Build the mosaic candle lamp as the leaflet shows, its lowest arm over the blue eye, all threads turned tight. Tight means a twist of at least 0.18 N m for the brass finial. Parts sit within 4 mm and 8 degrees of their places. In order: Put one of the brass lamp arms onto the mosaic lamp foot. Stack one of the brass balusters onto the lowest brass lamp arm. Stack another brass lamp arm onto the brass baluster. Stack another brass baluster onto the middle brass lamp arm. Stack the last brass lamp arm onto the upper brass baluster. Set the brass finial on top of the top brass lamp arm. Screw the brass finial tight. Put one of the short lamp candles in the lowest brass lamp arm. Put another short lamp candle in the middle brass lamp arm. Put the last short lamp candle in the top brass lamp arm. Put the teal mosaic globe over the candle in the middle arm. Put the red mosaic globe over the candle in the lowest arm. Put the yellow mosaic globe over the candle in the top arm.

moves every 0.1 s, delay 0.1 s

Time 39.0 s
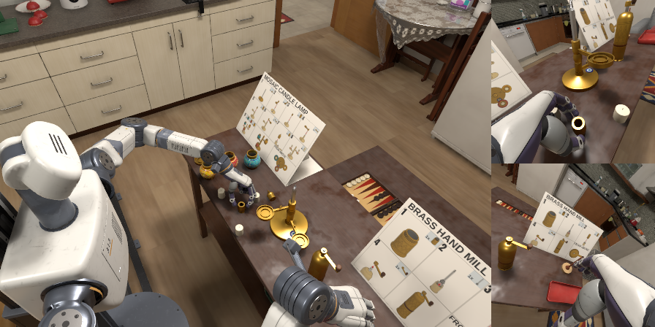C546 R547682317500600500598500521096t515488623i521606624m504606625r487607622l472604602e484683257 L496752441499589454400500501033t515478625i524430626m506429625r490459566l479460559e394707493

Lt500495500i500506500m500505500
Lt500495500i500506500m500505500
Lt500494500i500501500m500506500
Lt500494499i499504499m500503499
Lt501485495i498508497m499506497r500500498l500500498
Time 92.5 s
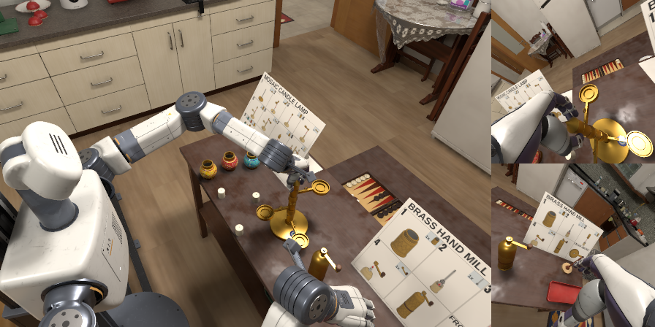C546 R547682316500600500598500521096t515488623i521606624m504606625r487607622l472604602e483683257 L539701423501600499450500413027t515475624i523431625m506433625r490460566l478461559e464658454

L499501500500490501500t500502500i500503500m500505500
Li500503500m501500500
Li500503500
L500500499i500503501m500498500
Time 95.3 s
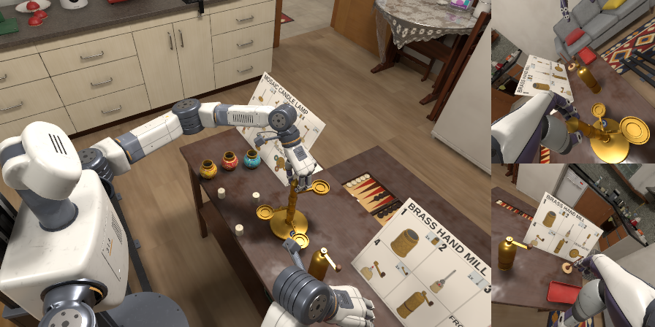C546 R546682317500600500598500521096t515488623i521606624m504606625r487607622l472604602e483683257 L539701423500600499458500591018t516471624i523438625m505438625r490458556l478459551e456672468

L500500499500540499500t500491498i499505499m500505499
L500500499500520500500t500501500i499500500m500499500r500501500
L500500500501491501500t500502500i500497500m500497500r500501500
L501500501502465501500t499503500i500495500m500495500e478500532
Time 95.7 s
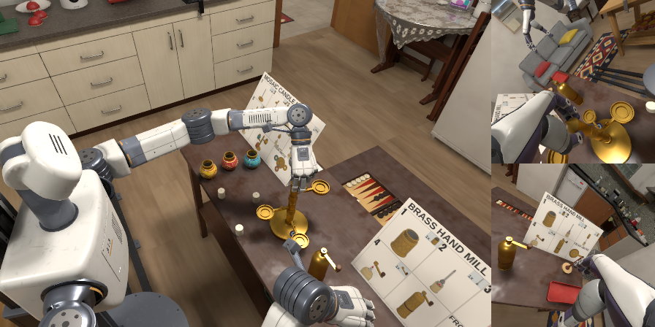C546 R547682317500600500598500521096t515488623i521606624m504606625r487607622l472604602e483683257 L539701422500600499491501600021t517473624i523437625m505437625r490458556l478459551e463671459

L500500501501449500500t499504500i500492500m500493500r500501502l500501502
L499499500500446500500t499504500i500494500r500501506l500502505
L499499500500446499500t499502500m501496500l500501504e474486527
L500499499500448499500
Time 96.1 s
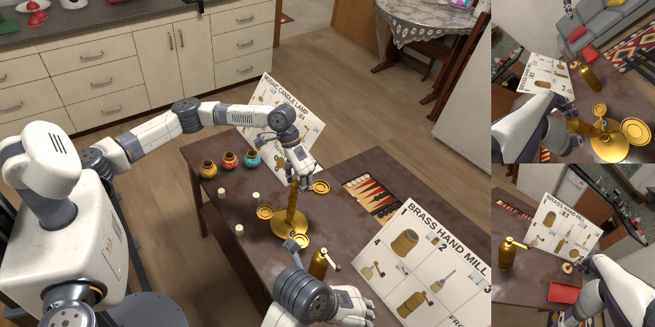C546 R546682317500600500598500521096t515488623i521606624m504606625r487607622l472604602e483683257 L539701423499600500432499573033t516478624i523430625m505430625r490459560l478460554e453671472

L500500499500448499500r500500502l500500502
L500500499499449500500r500500502
L500500500499448500500
L500500500500446500500r500500502l501500502
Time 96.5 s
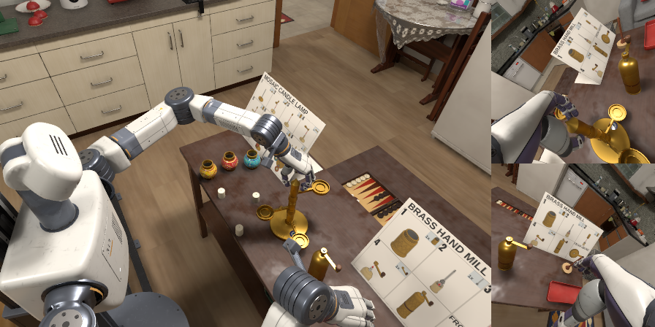C546 R546682317500600500598500521096t515488623i521606624m504606625r487607622l472604602e484683257 L539701423500600500400500503033t515478624i523429625m506429625r490459564l478460557e449662475

L501500499500444500500r500500502
L501500499500443500500
L500500500500443501500t500496500i500504500m500505500l500501501
L500500500501443501500
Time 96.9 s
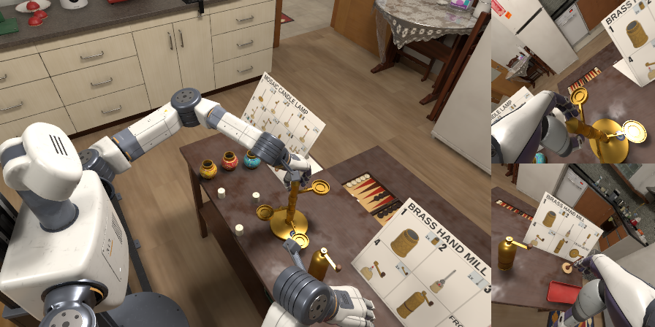C546 R547682317500600500598500521096t515488623i521606624m504606625r487607622l472604602e484683257 L539701423501600499425500433032t515477624i523430625m506430625r490459566l479461559e458658463

L500500500501449501500t500496500i500504500m500505500
L499500499501469501500t500497500i500505500m500505500
L499500499500487501500t500497500m500505500e507497487
Lt500497500i500505500m500501500
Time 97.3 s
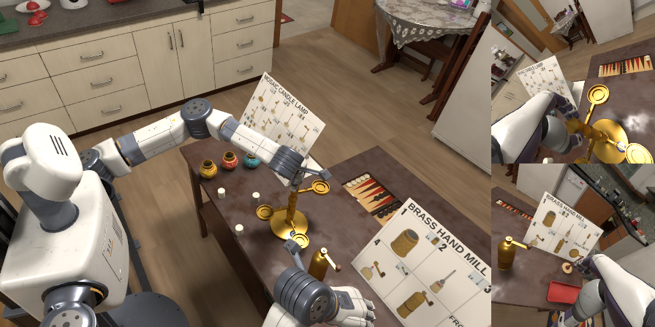C546 R547682316500600500598500521096t515488623i521606624m504606625r487607622l472604602e484683257 L539701422501600500463500407023t515473624i523435625m506435626r490459566l479461559e465659452

Lt500501500i500505500m500500499
Lt500499500i500501500m500503499
L500501500500506501500t500489497i499504498m500508497r500500499l500499499
L499501500500514500500t501480494i499509496m499512496r500500497l501500497
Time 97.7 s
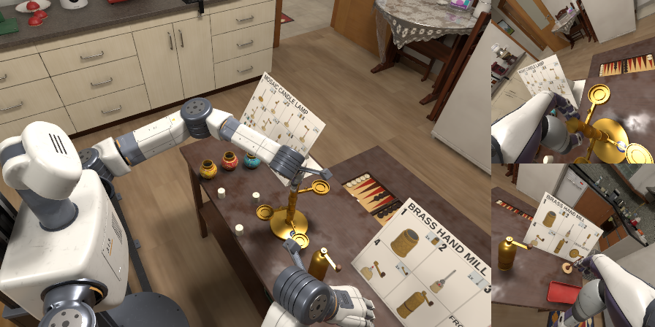C546 R547682317500600500598500521096t515488623i521606624m504606625r487607622l472604602e483683257 L539701423500600500462500408020t516472624i524437626m507435626r490459565l478461559e465658452

L499501500500527500500t502475491i498512495m499514494l501499497
L500500500500541500500t501481494i499509497m499511496r500500497
L500500500500550500500t500482495r500500497l501499498e474503539
L500500500500554500500t501480493i499510497m500511495l500500498
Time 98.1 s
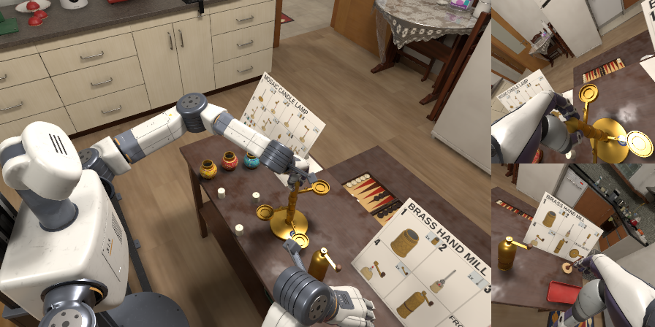C546 R547682316500600500598500521096t515488623i521606624m504606625r487607622l472604602e483683257 L539701422500600500422500437018t516471624i524438625m506437625r490459562l479460556e458659463

L499500500499554500500t501477492i498511497m500512495r500500497l500500498
L500500500499555500500l500500498
L500500500499553499500t501477492r499499497l500499498e483514521
L500500500499552499500i498511496l500499498
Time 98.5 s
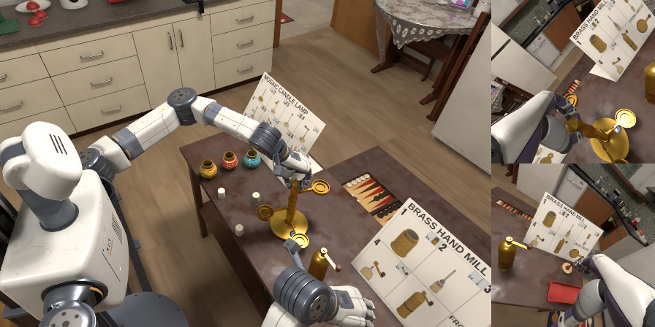C546 R547682317500600500598500521096t515488623i521606624m504606625r487607622l472604602e483683257 L539701422499600500400499496018t516471624i524439625m506437625r491459559l479460553e451662473

L500500501499551499500
L501501501499551500500t500477492r500499498l500499499
L501500501500552500500
L501500501500553500500
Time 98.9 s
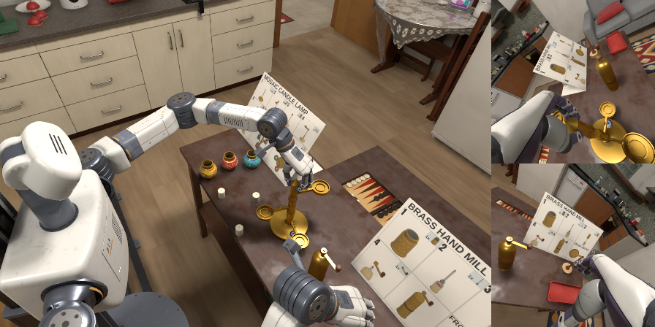C546 R546682317500600500598500521096t515488623i521606624m504606625r487607622l472604602e483683257 L539701422500600500421500561018t516471624i524439625m506437625r490458557l478459552e449668475

L501500501500553500500
L501500500499553500500e534498458
L501500500499544500500t500488497i499506499m500506498
L501500500500524500500t499500500i500501500m500501500
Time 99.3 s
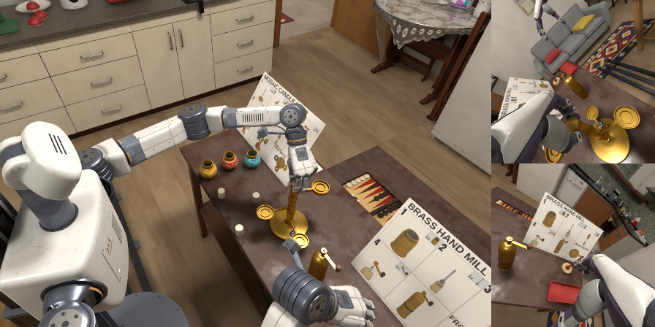C546 R546682317500600500598500521096t515488623i521606624m504606625r487607622l472604602e483683257 L539701423500600499486501599018t517471624i524438625m506437625r490458556l478458551e462671461

L501499500501497500500t499502500i500498500m500498500
L501500501501469501500t499504500i500496500m500495500
L500500501500452501500t498505500i500492500m500492500r500501502l500501501e468501542
L499500501500446500500t498505500i500492500m500494500r500503503l500500503
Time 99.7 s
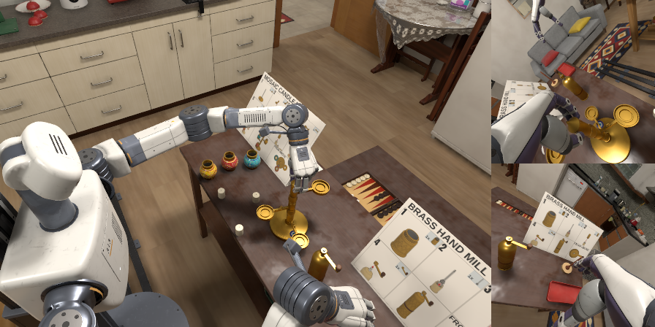C546 R547682317500600500598500521096t515488623i521606624m504606625r487607622l472604602e483683257 L539701423499600500458499591027t516475624i524434625m506432625r490458557l478459552e457672467

L499499499500446499500t499502500i500495500r500501506l500501504
L500499498500447499500
L500500498499448499500r500501503l501503504
L500500500499449500500r500500502l501502503
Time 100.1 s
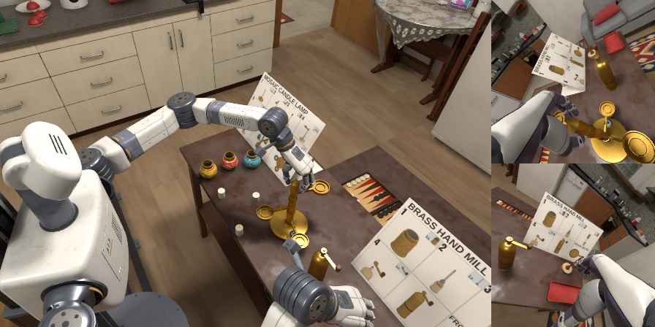C546 R546682317500600500598500521096t515488623i521606624m504606625r487607622l472604602e483683257 L539701422500600501413500549034t515478624i524429625m506429625r490460562l478460555e449668475

L500500500499448500500r500500502l501501503
L501499499500447500500r500500502
L501500499500444500500r500500502
L501500499500443500500l500500501
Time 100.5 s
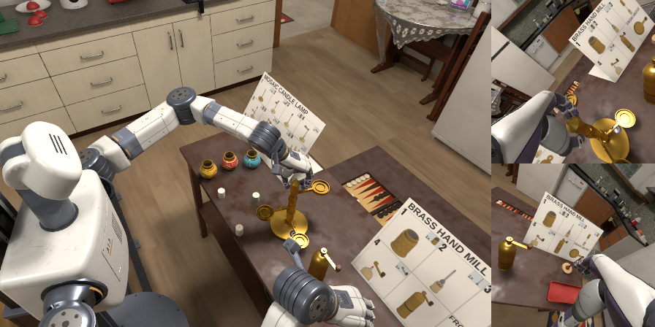C546 R546682317500600500598500521096t515488623i521606624m504606625r487607622l472604602e484683257 L539701423500600499402500480034t515478624i524429625m506429625r490460565l479461559e450662473

L500500500501443501500t500495500i500505500m500505500e528488461
L500500500501443501500
L500500500501446501500t499495500i500506500m500505500
L499501499500464501500t499495500i500506500m500505500
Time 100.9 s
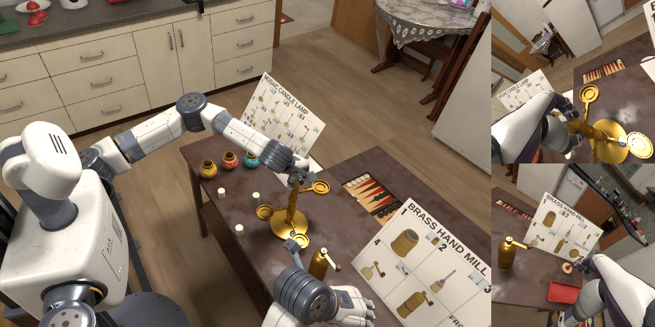C546 R547682317500600500598500521096t515488623i521606624m504606625r487607622l472604602e483683257 L539701423501600499443500418026t515474625i524433626m506433625r490460566l479461559e460658460

L499500499500484501500t500501500i500506500m500505500
Li500506500m500501500
Lt501495499i499502499m500503499
Lt501484496i498506498m500507497r500499498l500499498
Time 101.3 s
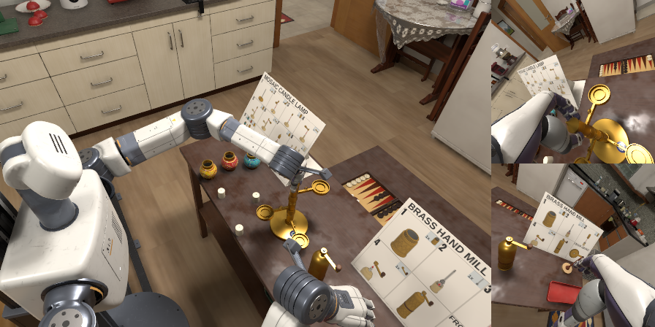C546 R547682317500600500598500521096t515488623i521606624m504606625r487607622l472604602e483683257 L539701423501600500464500407021t515473624i524438626m506435626r490460566l479461560e465659452

L500501499500504501500t502476492i498511496m500511495r500500497l501500497
L500501500500512501500t502478493i498512496m500512495l501500497e494495509
L500501500500525500500t502484495i498510496m500510496r500500497l501499497
L500501500500539500500r500500497l501500498
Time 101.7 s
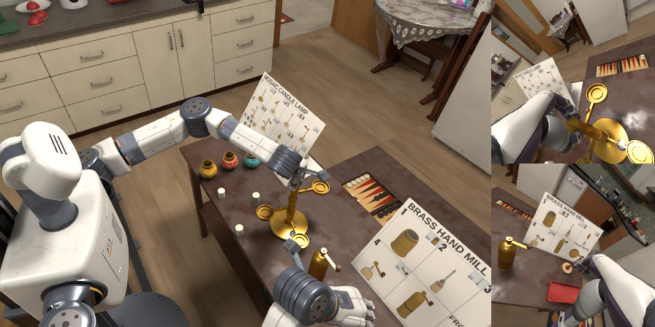C546 R546682316500600500598500521096t515488623i521606624m504606625r487607622l472604602e483683257 L539701422500600500449500414018t515470624i524438625m506436625r490460562l479461556e463657455

L500501500499549500500l500500498
L500501500499553500500t501481494i499511497r500500497l500500498
L500501500500554500500t502478492i499512496m499511495l500500498e474511535
L500501500500553500500t502475491i498513496m499512495r500499497l500499498
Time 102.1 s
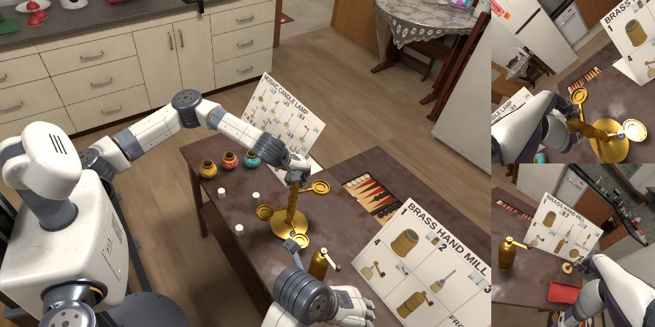C546 R546682317500600500598500521096t515488623i521606624m504606625r487607622l472604602e483683257 L539701422499600500406499466018t515470624i524439625m506437625r490460559l479460553e454661470

L500501500500553500500l500499498
L500501500499552500500e486515516
L501500501499551499500r499499499l500499499
L501500501499551499500
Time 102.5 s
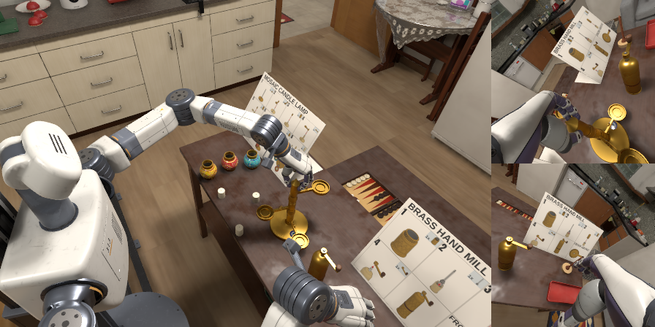C546 R546682317500600500598500521096t515488623i521606624m504606625r487607622l472604602e483683257 L539701422499600500407499535017t515470624i524438625m505437625r490459557l479459552e448666476

L501501501500552500500
L501501500500553500500t501476491r500498499
L501501500500554500500
L501501500500554500500
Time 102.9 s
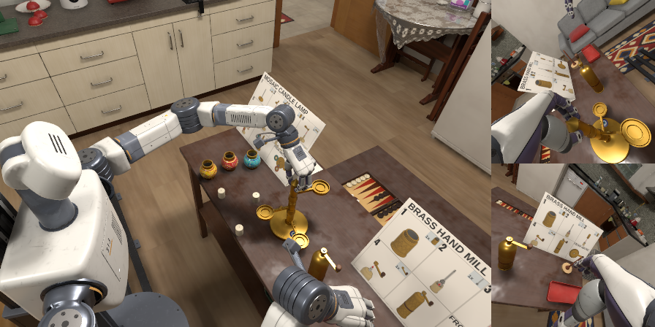C546 R546682317500600500598500521096t515488623i521606624m504606625r487607622l472604602e483683257 L539701423500600500445500583017t516470624i524438625m505438625r490458556l478459551e453671472

L501500500500546500500t500485495i499508497m500507497
L501500499500529500500t500498500i500502500m500501500r500501500
L501500499501503500500t499502500i500498500m500498500e503495496
L500500500501474501500t499503500i499496500m500496500e483498526
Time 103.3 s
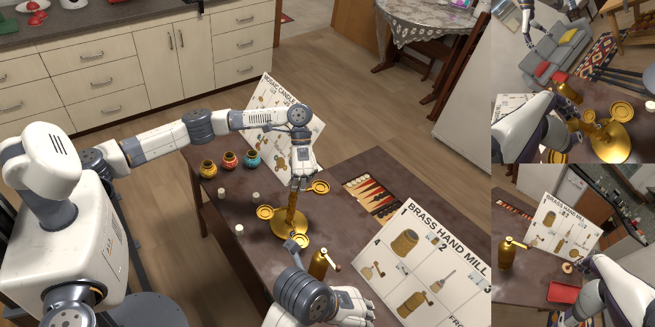C546 R547682316500600500598500521096t515488623i521606624m504606625r487607622l472604602e483683257 L539701422501600499493501600019t518472624i525438626m505437625r490458556l478459551e463671459

L500500501501454501500t498506500i500491500m500492500r500501502l500501501
L499500501500446500500i499491499r500503503l501502503
L499500499500446500500t499503500i500495500m501496500r500501506l501502505
L499499499499447500500r500500504
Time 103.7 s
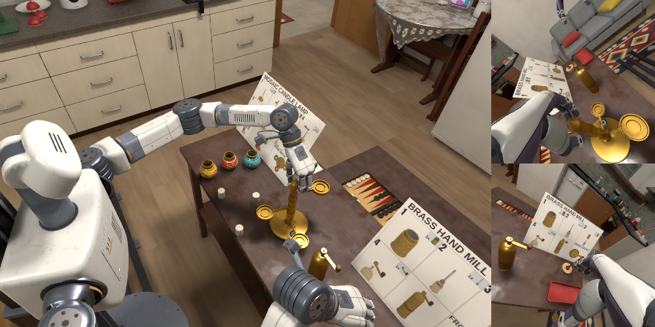C546 R546682317500600500598500521096t515488623i521606624m504606625r487607622l472604602e483683257 L539701423499600500432499573034t516478625i524428625m505430625r490460559l479461554e452670473

L500499499500448500500t499499500i500501500r500500503e485480512
L500500500500449500500i500501500r500500502l500500502
L500500500500449500500r500500502e504486494
L500500499500447499500r500500502l500500502
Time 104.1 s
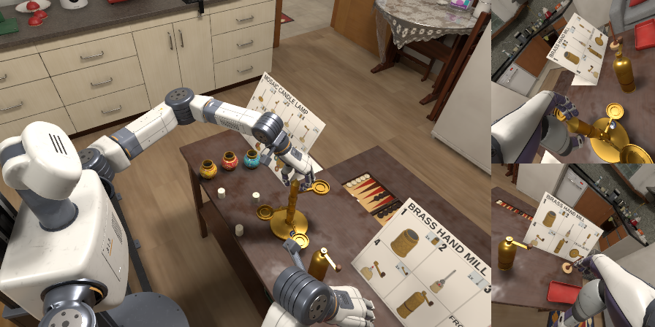C546 R547682317500600500598500521096t515488623i521606624m504606625r487607622l472604602e483683257 L539701423499600500402499520033t515477625i524429625m506430625r490460563l479461557e448664476

L501500499500445500500r500500502l500500502
L501500499500443500500r500500502e525487469
L501500499500442501500t500496500i500504500m500503500
L500500500501443501500t500494500i500505500m500504500e530491456
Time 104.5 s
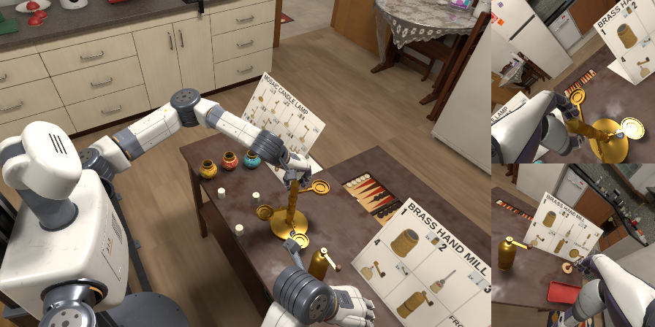C546 R547682317500600500598500521096t515488623i521606624m504606625r487607622l472604602e483683257 L539701423501600499420500440031t515476625i524430625m506430625r490460565l478461559e457659465

L500500500501444501500i500505500m500504500
L499500500501461501500t500495500i500505500m500504500
L499501499501480501500t500500499i500505500m500504500
Lt500501500i500505500m500499500
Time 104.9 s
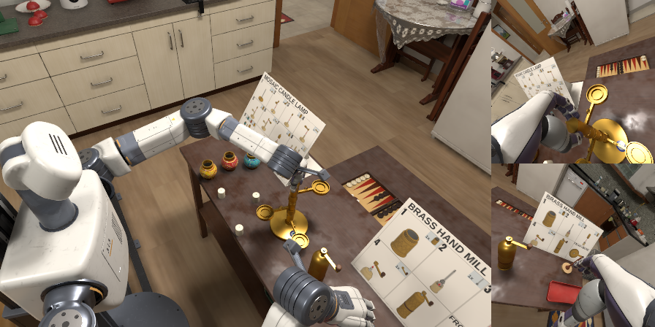C546 R547682316500600500598500521096t515488623i521606624m504606625r487607622l472604602e483683257 L539701422501600500463500407022t515472625i524436626m506434625r490460566l478461559e465659452

Lt500499500i500501500m500501500
Lt501490498i499504499m500504499
L500500499500503501500t501486497i499505498m500506498r500500497l501500497
L500501500500510500500i499507498m500506498
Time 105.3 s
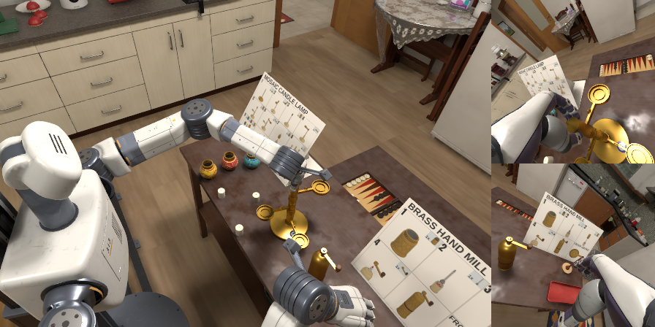C546 R547682316500600500598500521096t515488623i521606624m504606625r487607622l472604602e483683257 L539701422500600500462500407019t515471624i524437626m506435625r490460565l479461559e465659452

L500501501499522500500t502486496i498508497m500507497r500500497e489496519
L500501501499537500500t502483495i498509497m500508497r500500497l501499497
L500501500500547500500t502482494
L500500500500552500500t502480493i498510496m499509496r500500497
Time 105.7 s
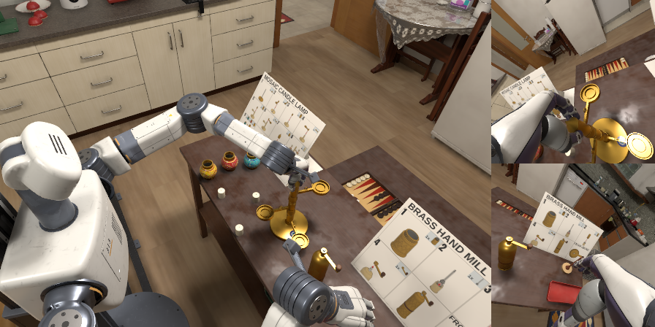C546 R546682316500600500598500521096t515488623i521606624m504606625r487607622l472604602e483683257 L539701422500600500433500426018t515471624i524438625m506436625r490460561l479460555e461658458

L500500500500554500500t502477492i498511496m499510496r500500497l500500498e473509536
L500501500499554500500t502476491i498512496l500500498
L500500501499553500500t501476491r500499498l500500498
L501500501499552500500l500499499
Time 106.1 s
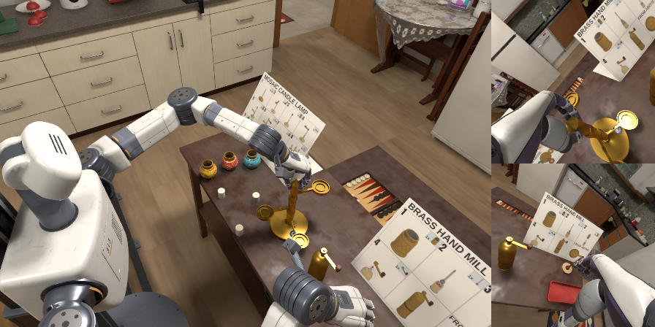C546 R546682317500600500598500521096t515488623i521606624m504606625r487607622l472604602e483683257 L539702422499600500401499490018t516470624i523438625m505437624r491460558l479460553e452661472

L501500501499551499500
L501500500499551499500i498513496r499499499l500499499
L501500500499551500500
L502500500500552500500e518510482
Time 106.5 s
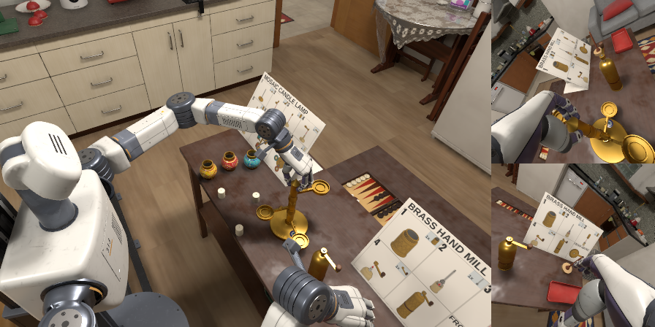C546 R546682317500600500598500521096t515488623i521606624m504606625r487607622l472604602e483683257 L539701423500600500422500563017t516470624i523438625m505437625r490459557l479459551e450670475

L502500500500554500500t500476491r500499499l500499499
L502500500500554500500
L501500499499550501500t499483495i499509497m500507497
L501500499499532501500t500495499i500503499m500502499l500501500
